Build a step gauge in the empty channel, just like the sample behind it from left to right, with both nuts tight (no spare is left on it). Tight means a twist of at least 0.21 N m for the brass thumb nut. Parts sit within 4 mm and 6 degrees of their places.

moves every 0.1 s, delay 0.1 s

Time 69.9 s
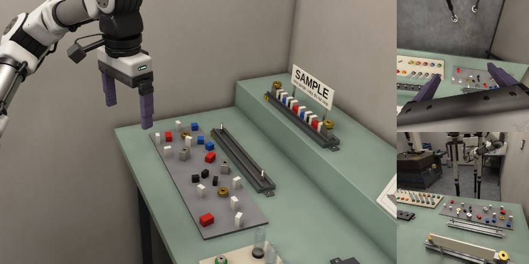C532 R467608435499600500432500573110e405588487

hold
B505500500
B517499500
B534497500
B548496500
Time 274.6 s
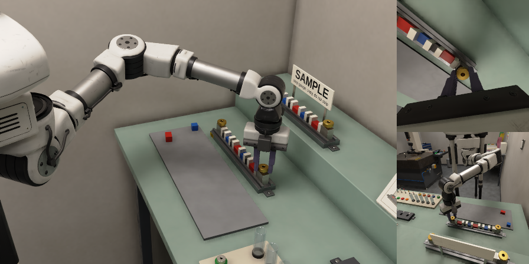C532 R544679487500600499593500464026e457605504

R500500500501562500500
R500500500501562500500
R500500500501562500500
R500500500501562500500
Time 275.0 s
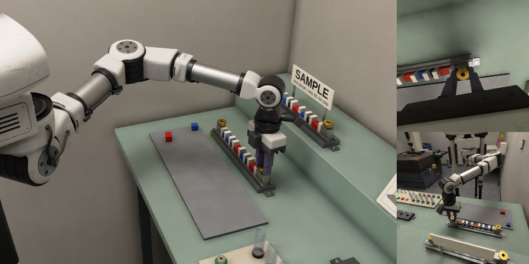C532 R544679487500600499533499406026e457609505

R500500500501562500500
R500500500501562500500
R500500500501562499500
R500500499501562499500
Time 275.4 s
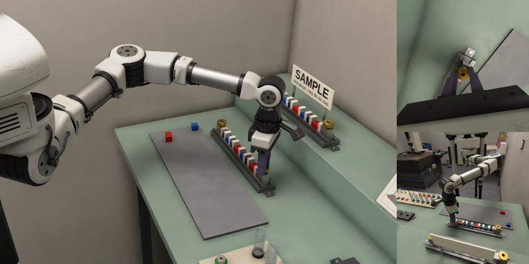C532 R544680487499600499449499414026e457612506

R500500499502562499500
R500500499502562500500
R500500499501562500500
R500500499500562500500
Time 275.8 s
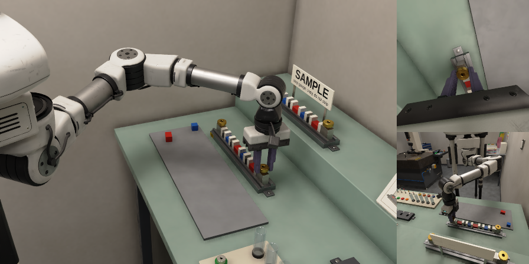C532 R544680487500600500401500483026e457614506

R500500499500562500500
R500500499501562500500
R499500499501562500500
R499500499501562500500
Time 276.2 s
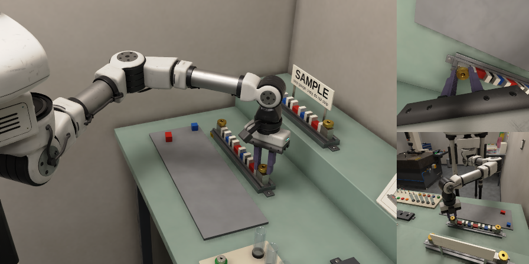C532 R545680487500600500423500564026e457616507

R499500499501562500500
R499500499501549500500
R499500499501526500500
hold
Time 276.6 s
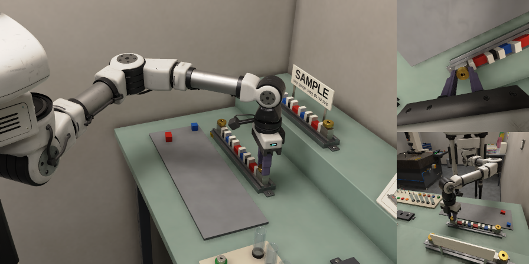C532 R545680487501600500487500599026e456618507

hold
hold
R499500500500500501515
R499500500500500501510
hold
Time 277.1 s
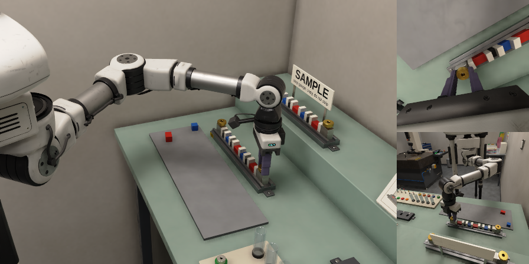C532 R545680487500600500490500600026e456618507

hold
R500500500
hold
R500500500500487500500
R500500500500464500500
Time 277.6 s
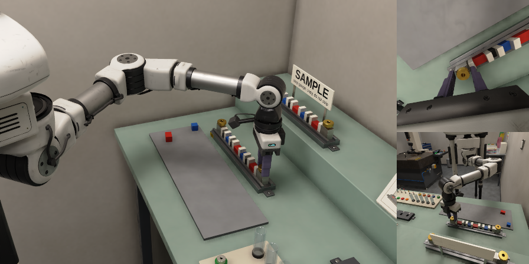C532 R544680487500600500489500599036e457618507

R500500500500446500500
R500500500499440500500
R500500500499439499500
R500500500499439499500
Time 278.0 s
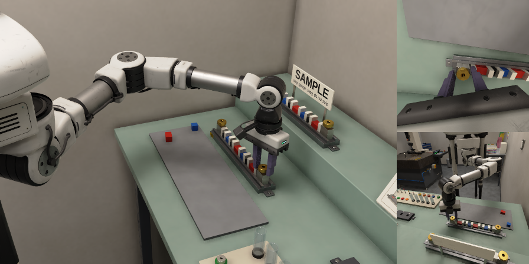C532 R544680487500600500426500567036e457617507

R500499500499439500500
R500500500499439500500
R500500500499439500500e502498499
R500500500499439500500
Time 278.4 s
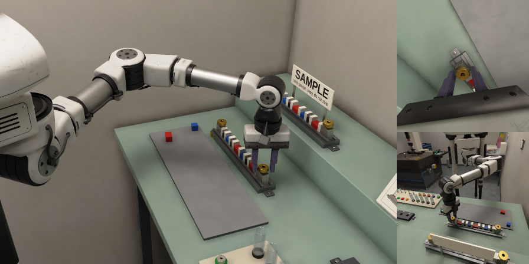C532 R544680487500600500401500487036e456615506

R500500500499439500500
R500500500499439500500
R500500500499439500500
R500500500500439500500
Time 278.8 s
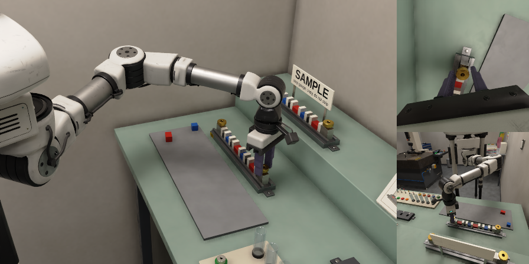C532 R544680487500600500444500417036e456613506

R500500500500439500500
R500499499499439500500
R500500500499439500500
R500500500499439500500
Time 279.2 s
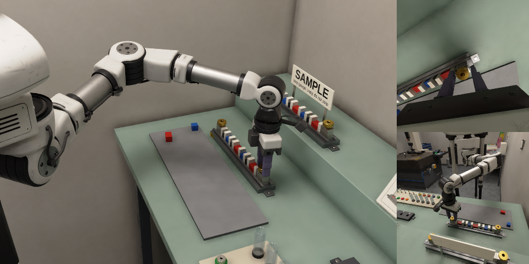C532 R544679487500600500526500404036e457610505

R500500500500439500500
R500500500500440500500e500495499
R500500500499440500500
R500500500499439499500
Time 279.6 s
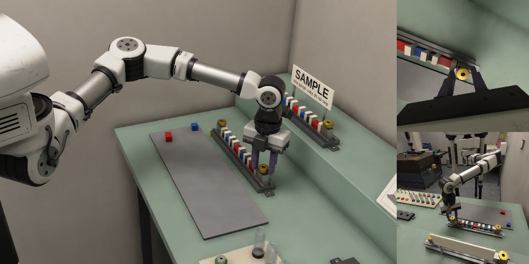C532 R544680487500600500590500456036e457607505

R500500500500439500500
R500500500500439500500
R501500499499452500500
R500500500499474500500
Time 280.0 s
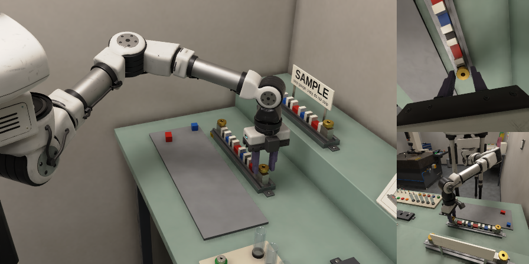C532 R544680487500600500592500538036e457604504

hold
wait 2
R500499500500500500479
hold
R500500500
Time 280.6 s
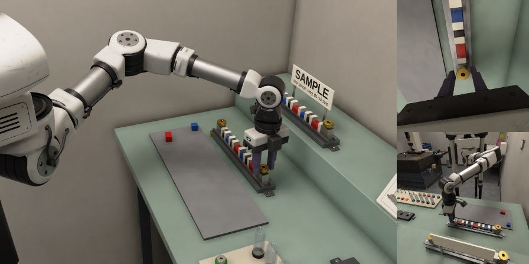C532 R544680487500600500587500550036e457603503

hold
hold
hold
R500501500500513500500
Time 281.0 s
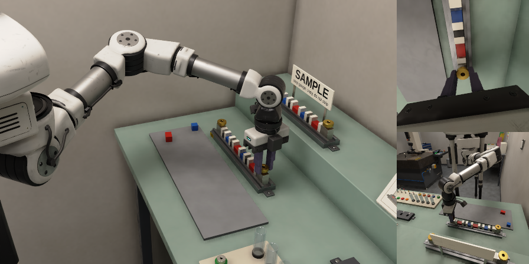C532 R545679487500600500586500550027e457603503

R500501500501536500500
R500501500501555500500
R500501500501562500500
R500501500501562500500
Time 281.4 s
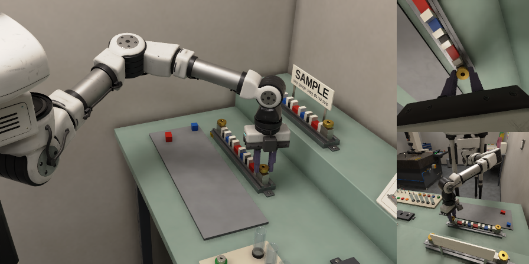C532 R544679487500600500600500499027e457604504

R500501500501562500500
R500501500501562500500
R500501500501562500500
R500501500501562500500
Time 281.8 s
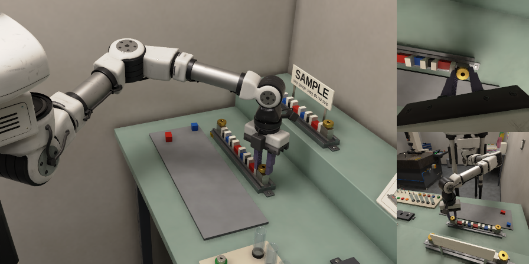C532 R544680487500600500564500423027e457608505

R500501500501562500500
R500501500501562500500
R500501500501562500500
R500501500501562500500
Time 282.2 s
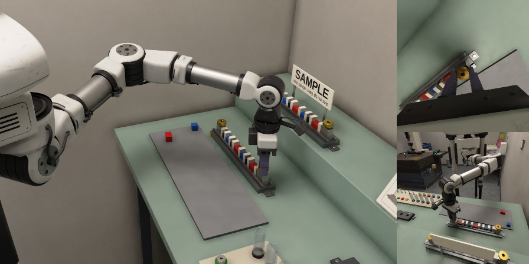C532 R544680487500600500483500402027e456611506

R500500500501562500500
R500500499501562500500
R500500499501563500500
R500500499501563500500
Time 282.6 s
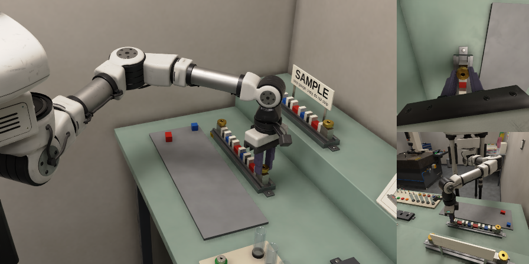C532 R544680487500600500414500450027e456614506

R500500499501562500500
R500500499501562500500
R500501499501562500500
R500500499500549500500
